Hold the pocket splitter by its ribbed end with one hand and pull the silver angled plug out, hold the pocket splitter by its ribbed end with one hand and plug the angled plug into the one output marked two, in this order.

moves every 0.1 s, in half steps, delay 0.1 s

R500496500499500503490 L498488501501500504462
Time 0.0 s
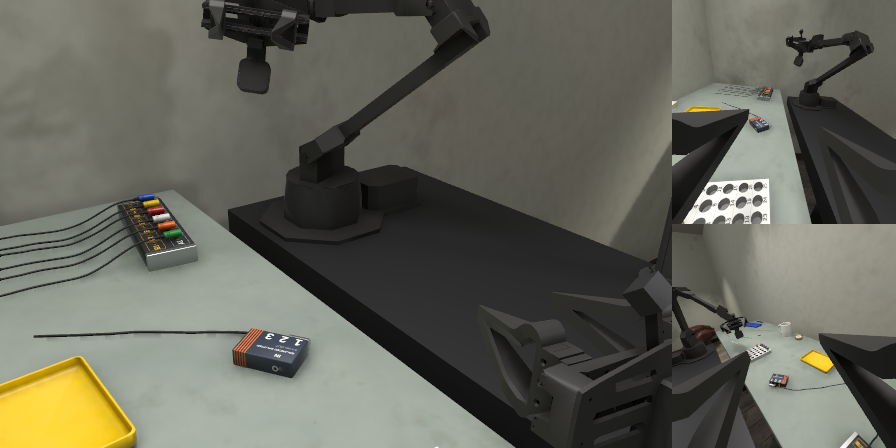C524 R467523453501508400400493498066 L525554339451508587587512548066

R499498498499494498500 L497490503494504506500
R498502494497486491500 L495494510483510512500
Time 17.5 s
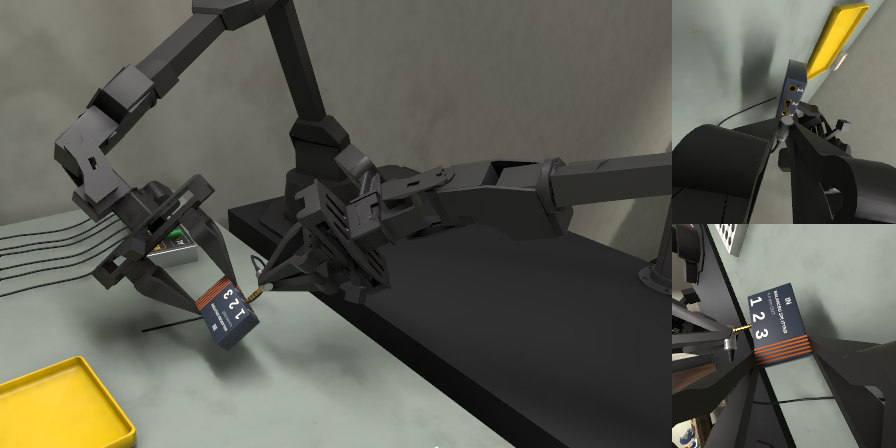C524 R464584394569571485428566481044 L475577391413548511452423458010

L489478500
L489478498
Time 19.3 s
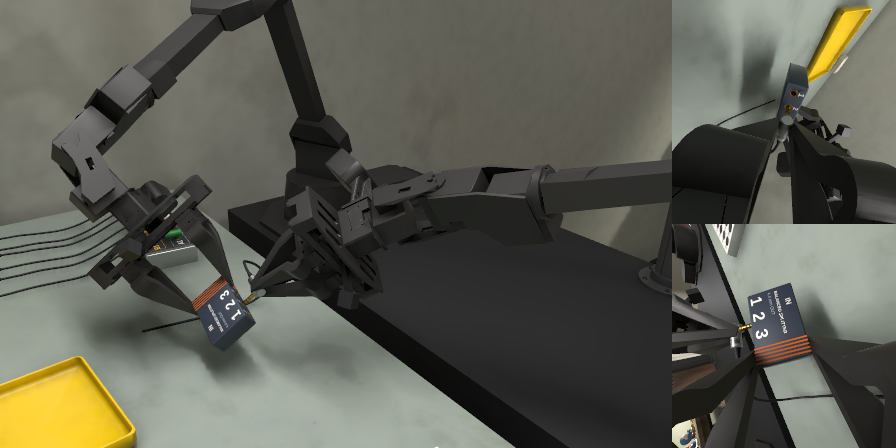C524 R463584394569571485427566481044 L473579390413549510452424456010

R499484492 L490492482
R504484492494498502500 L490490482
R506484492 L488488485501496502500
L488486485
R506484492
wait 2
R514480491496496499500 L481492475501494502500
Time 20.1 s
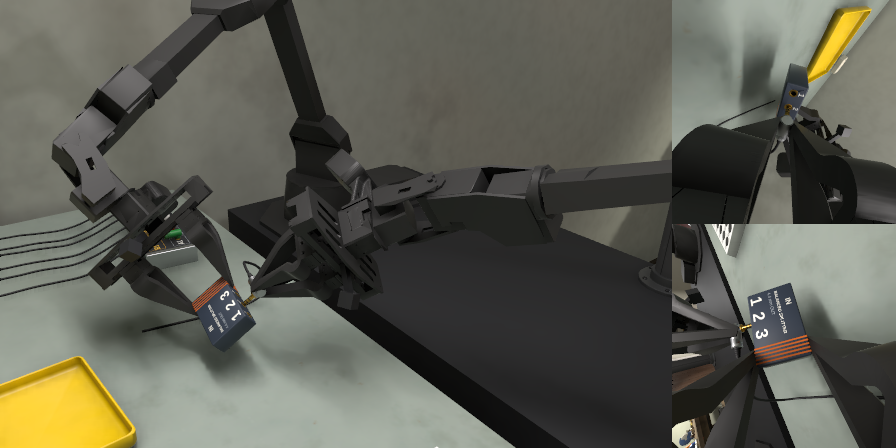C524 R463584394568571485427566481044 L473579390413549510452424456010

R523476492493492498500 L473500465500492500500
R533474491492490496500 L464506453500490500500
R540470488492488494500 L460510442500488500500
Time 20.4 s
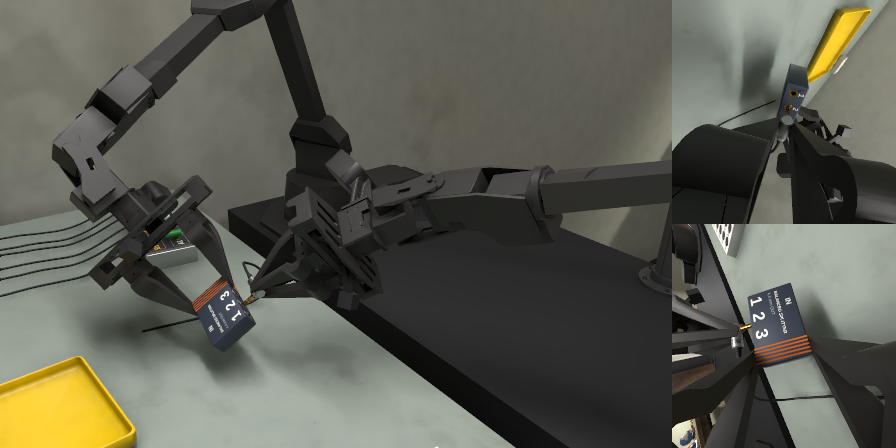C524 R463584394568571485427566482044 L473579390413549510452424456010

R542470487492488494500 L459510438
R538470487 L462508441500488500500
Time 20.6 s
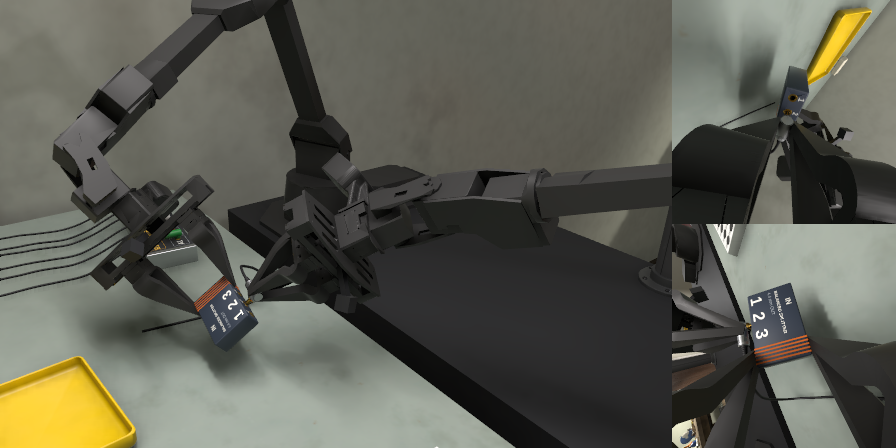C524 R464584394569571485428566481045 L473580390413549509452424457010

R528474488493492498500 L468504456500490500500
R517478488494494500500 L477498470501494502500
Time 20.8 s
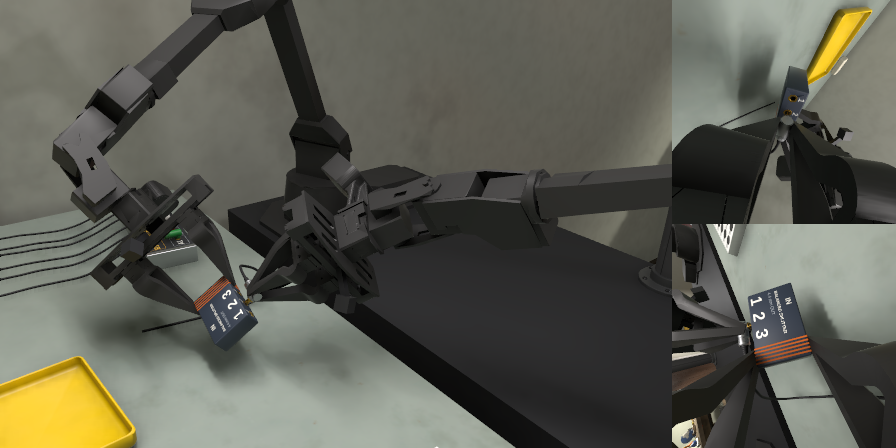C524 R463584394569571485428566481045 L472580390413549509452424456010

R511482488494498500500 L483492483503496501500
R505484490494500502500 L491486493503498503500
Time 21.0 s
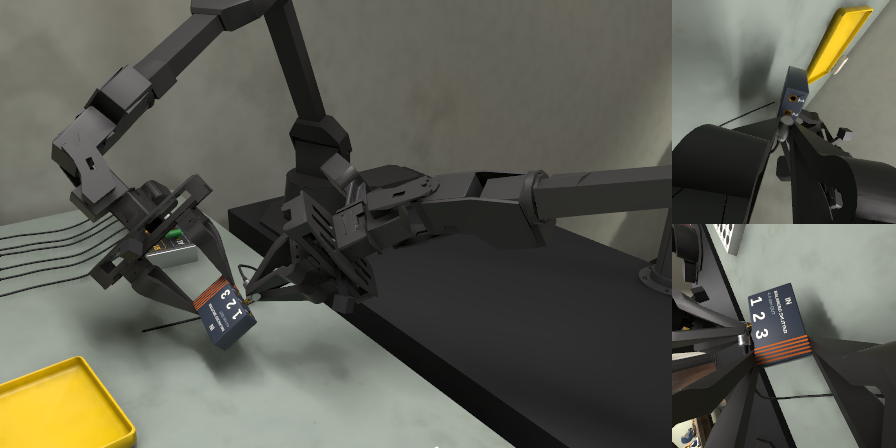C524 R463584394569571485428566481044 L472580390413549509453424456010

R505486490 L492486496
L492484496503500503500
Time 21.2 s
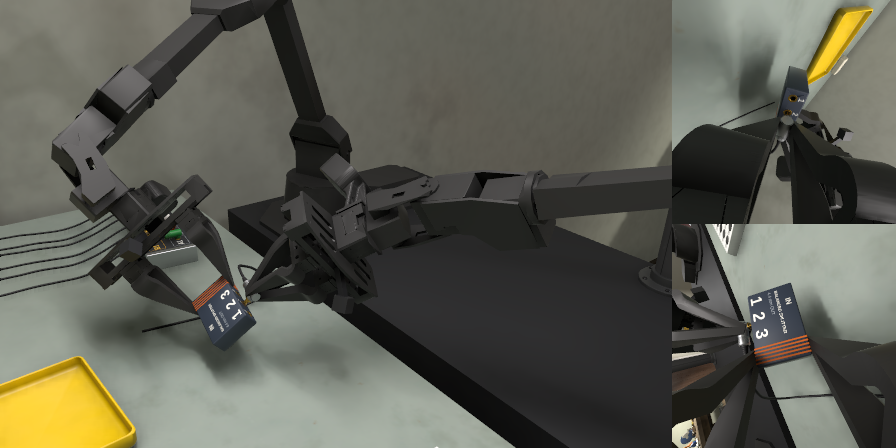C524 R463584394569571485427566481044 L472580390413549509453424456010

hold
R506484492
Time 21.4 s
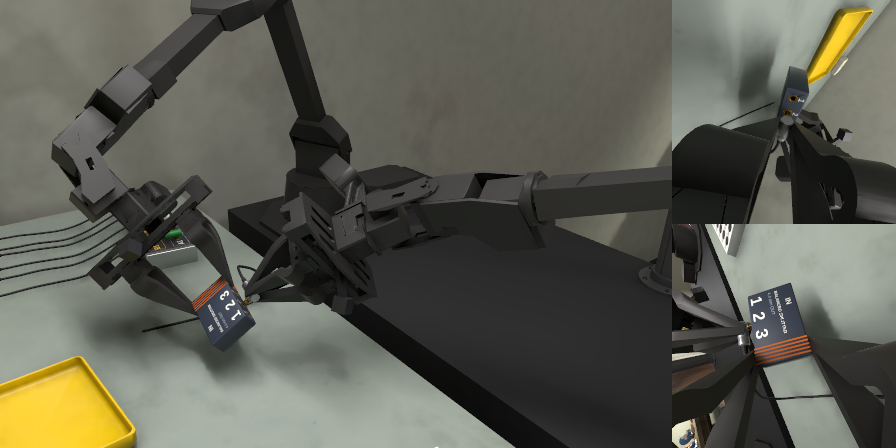C524 R463584394568571485427566481044 L472580390413548509453424456010

L495484498501500502510
L495484498501500502508
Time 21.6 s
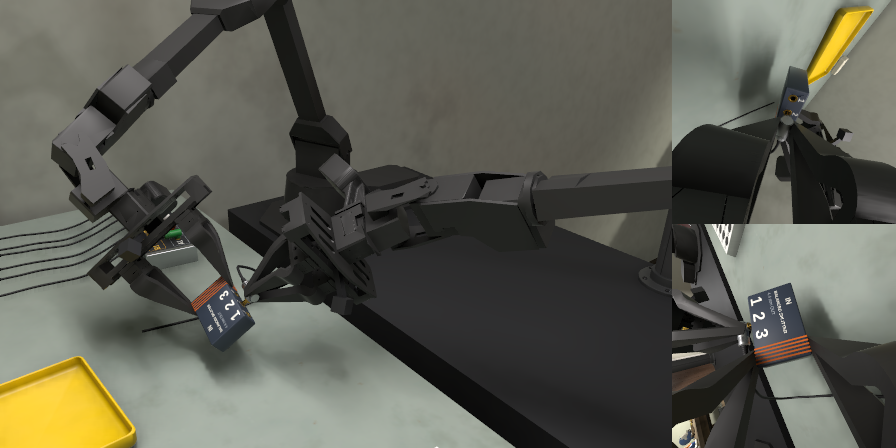C524 R463584394568571485427566481044 L472580390413548509453424456010

hold
hold
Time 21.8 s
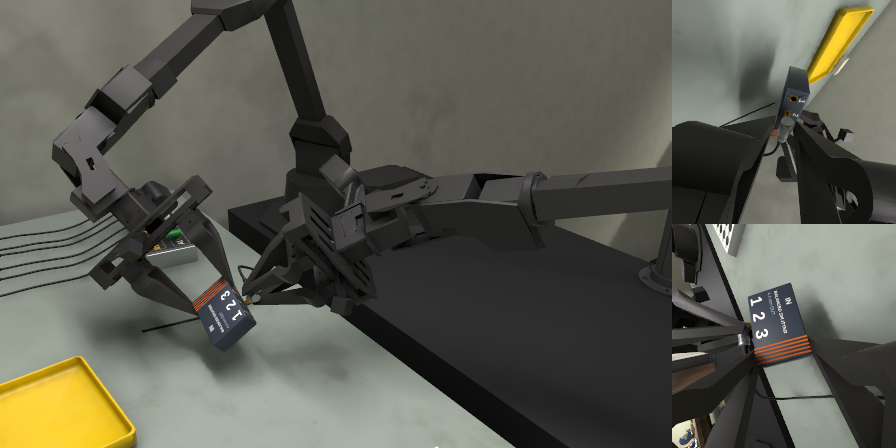C524 R463584394569571485427566481044 L472580390413549509452424456018

L496480499501498504500
L501472504498488501500
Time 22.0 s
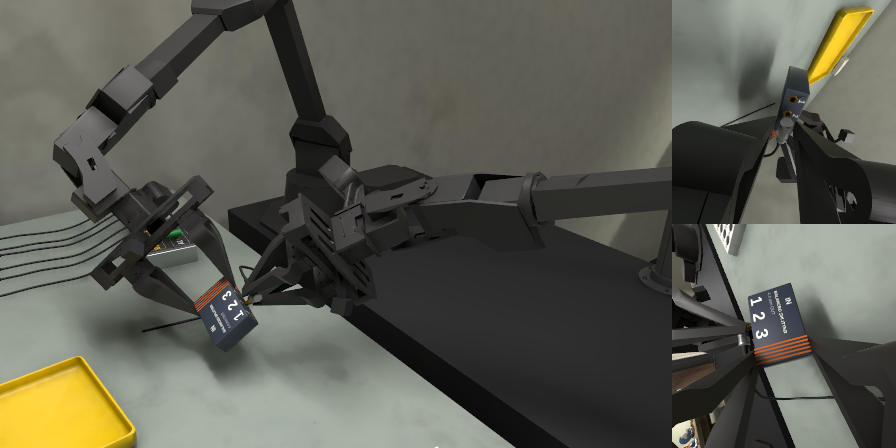C524 R464584394569571485427566481044 L472580390413549509452424456018

L511464507492480496500
L519456512489476493500
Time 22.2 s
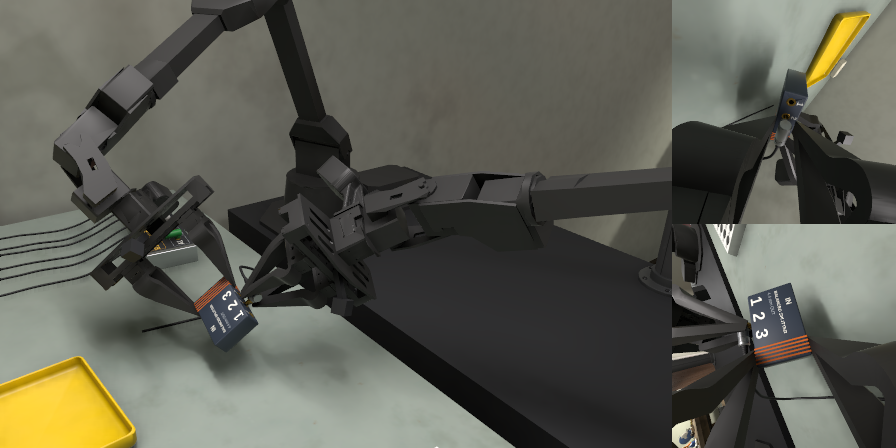C524 R464584394569571485427566481044 L472580389413550506453423456018

L523458517488478491500
L518464515494484494500
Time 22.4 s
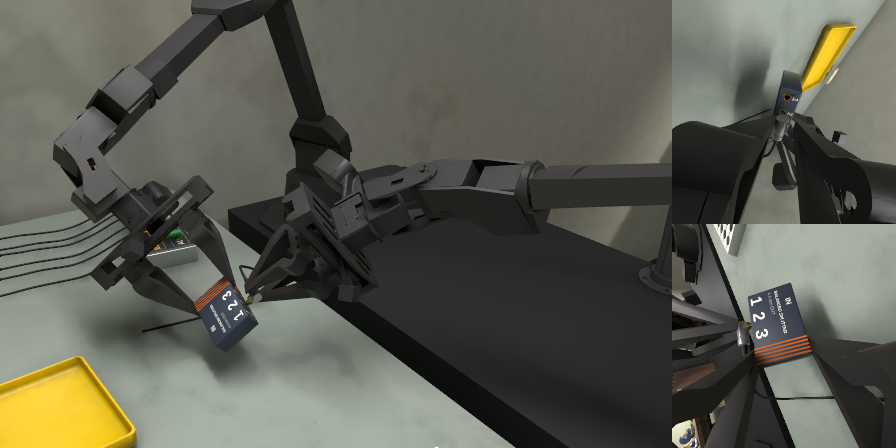C524 R464584394569571485427566481044 L473579389414552500454423456018

hold
L500476500503494501500
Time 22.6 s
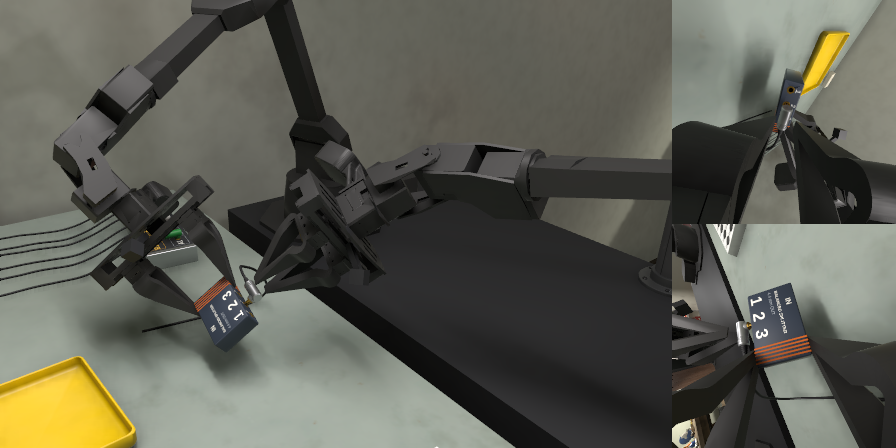C524 R464584394569571485427566481044 L475578391417555493453423457018

L496476499
L496476499504498505490
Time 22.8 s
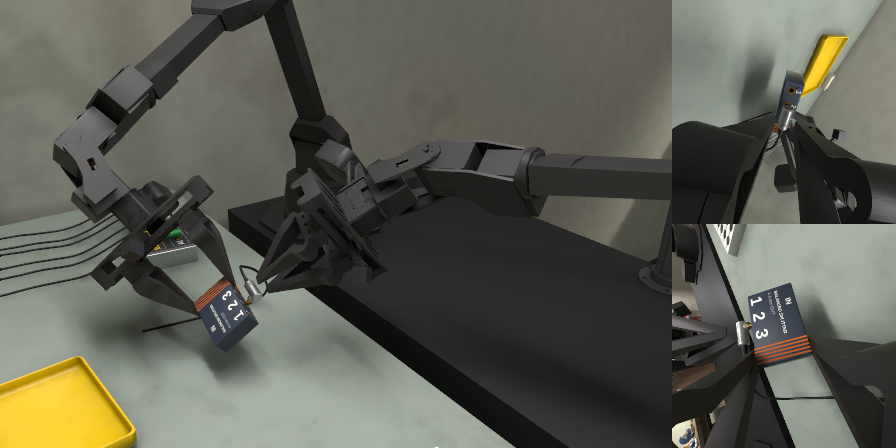C524 R464584394569571485427566481044 L476578391417555492453423457018

L495480498503498503500
L494484496
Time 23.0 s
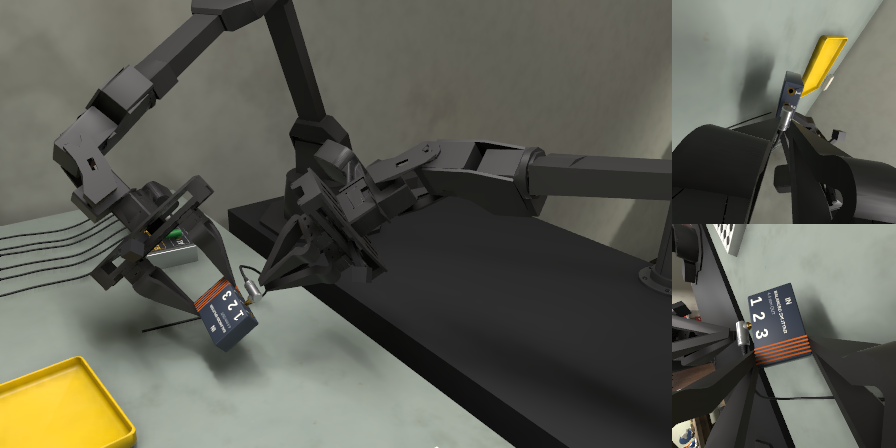C524 R464584394569571485427566481044 L476578391417555491453423456010

L493488492
L492488490501498502500
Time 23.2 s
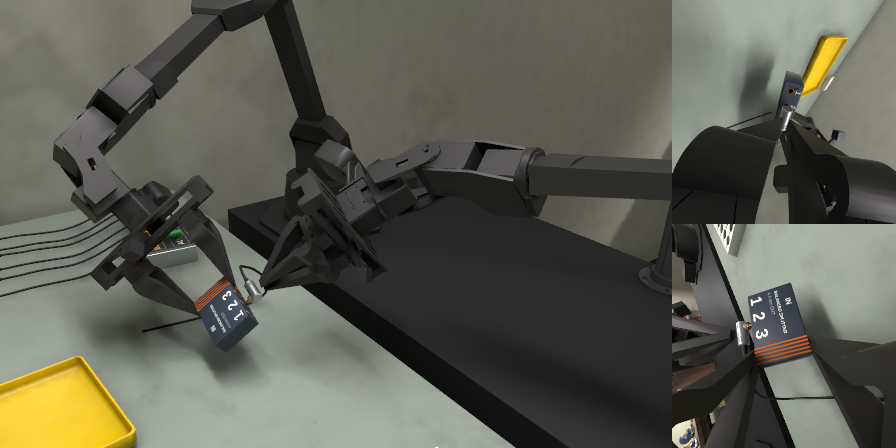C524 R464584394569571485427566481044 L475578391417555491453423456006

hold
L494486494
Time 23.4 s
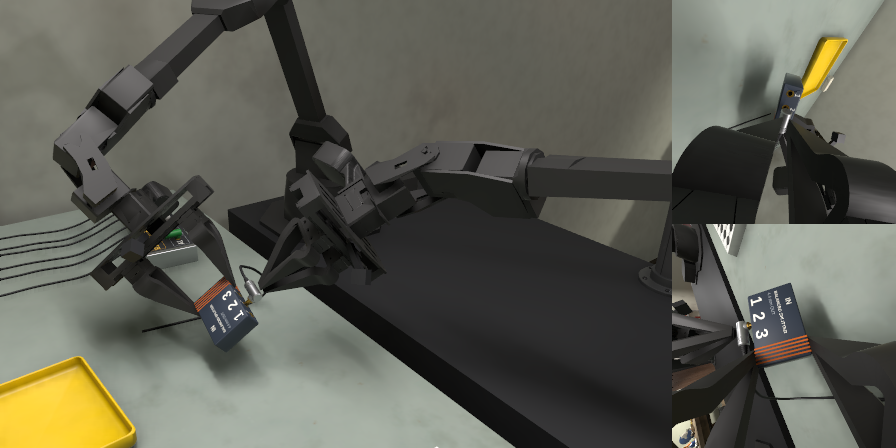C524 R464584394569571485427566481044 L475578390417555491454423456006

hold
L497484497
hold
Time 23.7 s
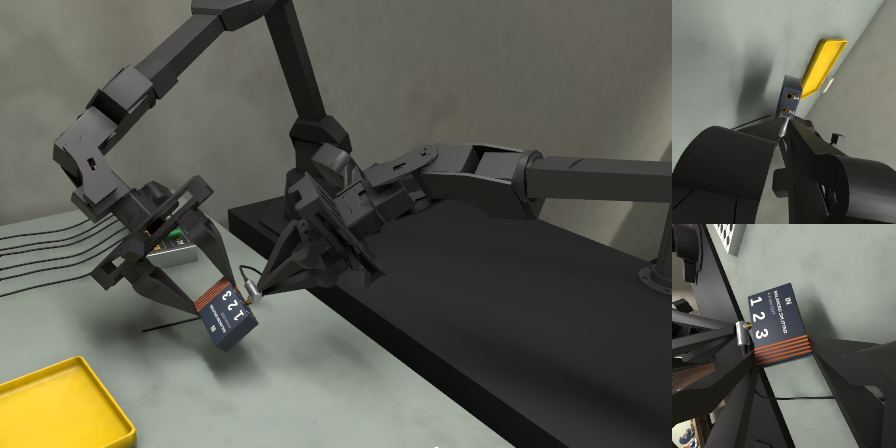C524 R464584394569571485427566481044 L475578389417556491453423456006

hold
R506482494496498499500 L488490485501496502500
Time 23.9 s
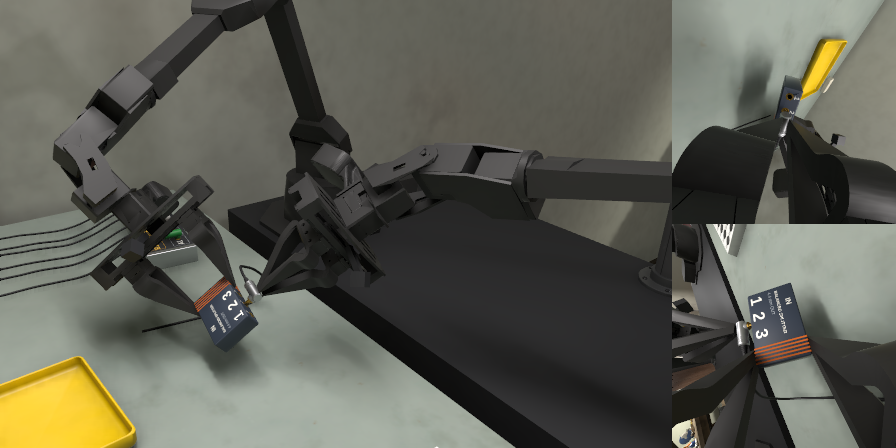C524 R464584394569571485427566481044 L475579389417556490453423456006

R514478491493496498500 L480496473501494502500
R522476490493492498500 L473502461501492502500
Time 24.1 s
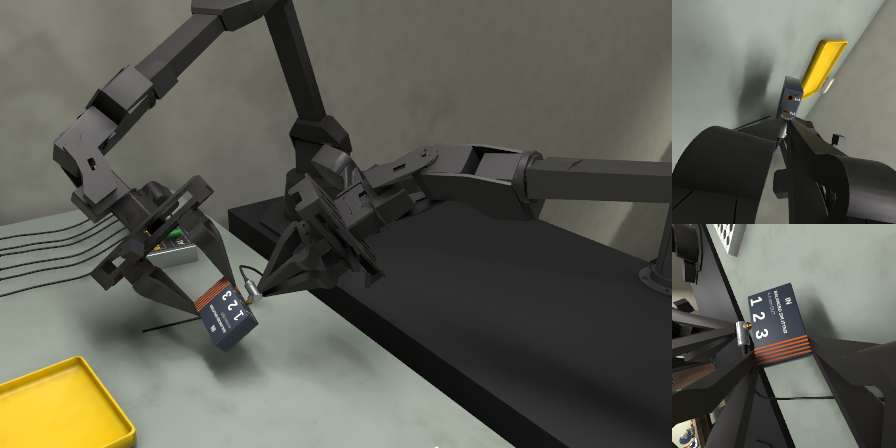C524 R464584394569571485427566481044 L475579389418556490453423456006

R534472488492490496500 L467506450500490500500
R544468487492486494500 L462510439
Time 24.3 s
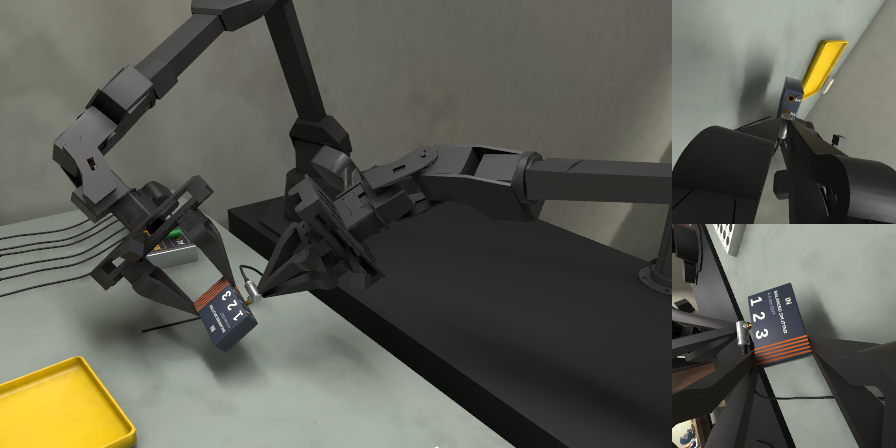C524 R463584394569571485427566481044 L475579389417556490453423456006

R554464485489484493500 L456514431499488498500
R562462482489482493500 L452518424499486498500
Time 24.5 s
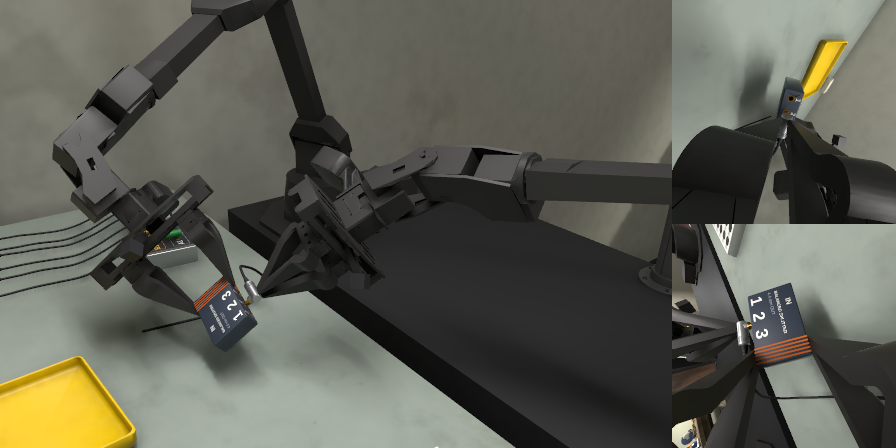C524 R463584394569571485427566482045 L475579389417556490453423457006

R567462479487480492500 L448522414499484498500
R573460478487478492500 L447522411
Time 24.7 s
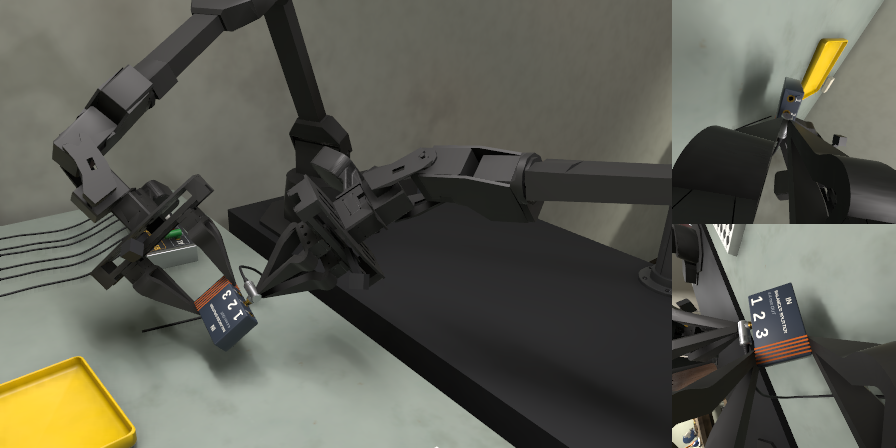C524 R463584394569571485428567482045 L475579389417556490453423457006

R579458476 L446524407499482498500
R577458477485476493500 L446522409
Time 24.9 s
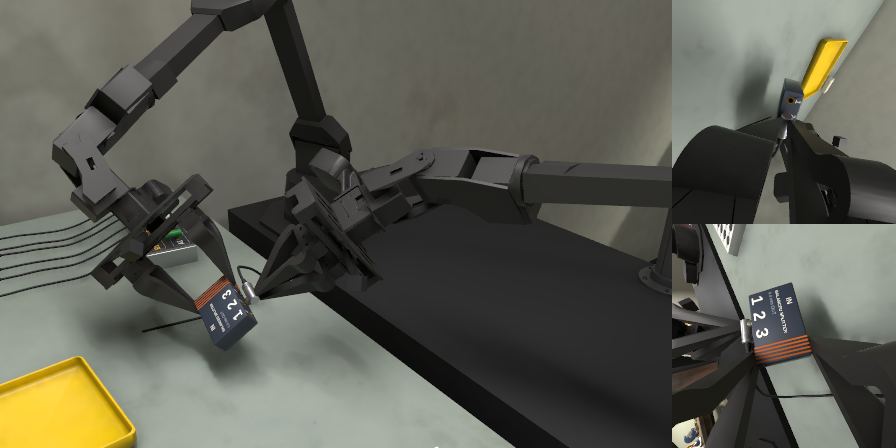C524 R464584394569570486428567482045 L474580389417556490453423457006

R579458476 L446522407
hold
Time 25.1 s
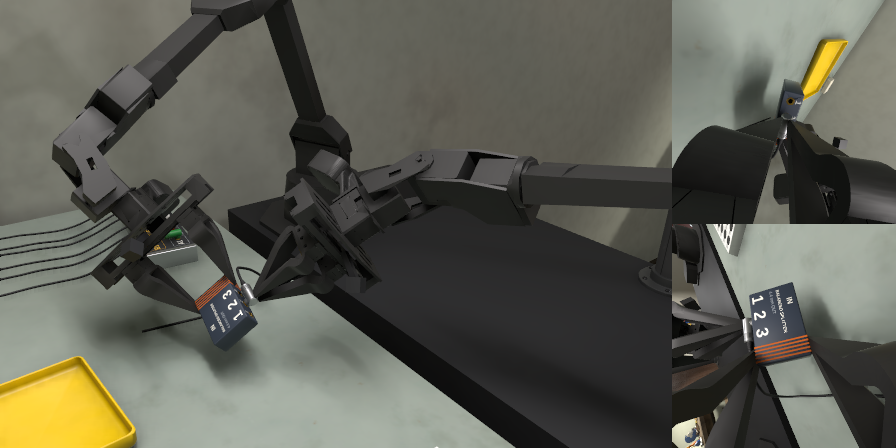C524 R464584394569571486428567483045 L474580389417555490453423457006

hold
L448522406
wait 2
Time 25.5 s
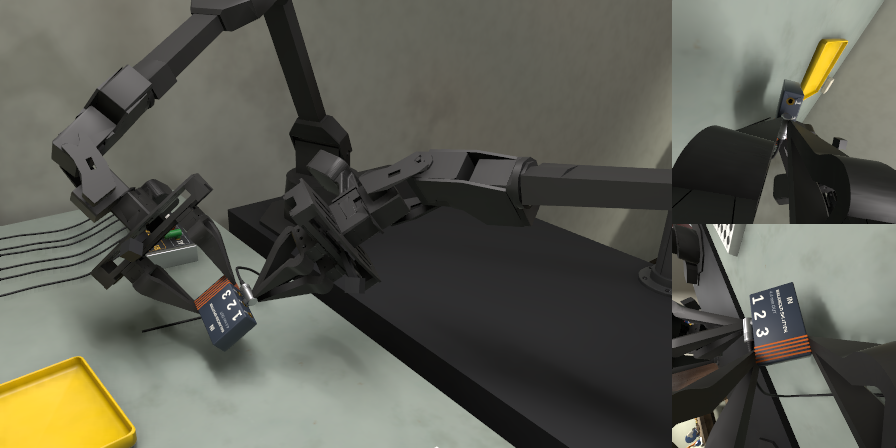C524 R463584394569570486428567483045 L474580389417555490453423457006

R569454478487480492500 L456518422499486498500
R557454480487484494500 L463514439499488498500
R543458485488488496500 L469508454500492500500
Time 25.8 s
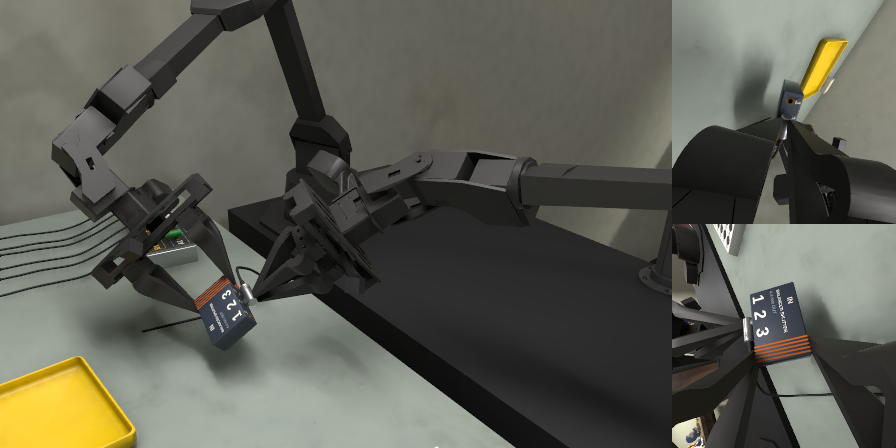C524 R463584395570570486428568484045 L474580389417555490453423457006

R529464486487490500500 L477502466
R519468487488494502500 L484496480503496501500
R509472488489496504500 L494488494503498501500
